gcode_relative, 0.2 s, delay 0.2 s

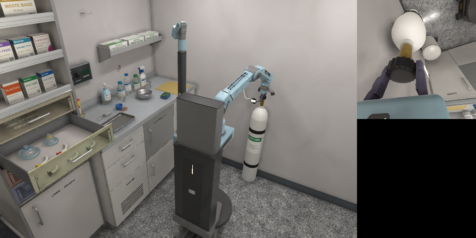R 724 -136 937, 1 7 -100, -99 17 0, 52. Base. Camera -1270 -570 1840, 73 47 -50, 54 -84 -1

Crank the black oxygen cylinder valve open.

G91 G1 X7.0 Y6.9 Z0.0 A-0.5 B0.3 C-20.5 S42.7
